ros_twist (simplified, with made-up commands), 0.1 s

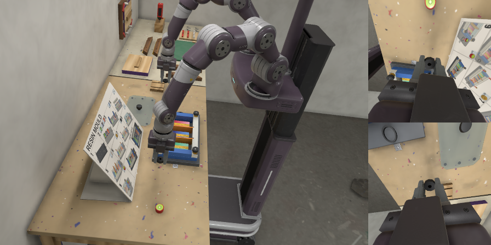R 461 -178 150, 0 -1 -100, 100 1 0, 26. L 421 397 140, 1 0 -100, 100 -2 0, 25. Base. Camera 377 1143 922, -3 -78 -62, -99 -5 11

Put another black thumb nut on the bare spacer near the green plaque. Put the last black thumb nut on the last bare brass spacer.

right_twist: {linear: {x: -0.034, y: 0.251, z: -0.027}, angular: {x: 0.00, y: -0.04, z: 1.38}}
right_gripper: {position: 0.017}
left_twist: {linear: {x: 0.032, y: -0.255, z: -0.018}, angular: {x: -0.02, y: 0.00, z: 1.35}}
left_gripper: {position: 0.016}
cmd_vel: {linear: {x: 0.000, y: 0.000}, angular: {z: 0.00}}
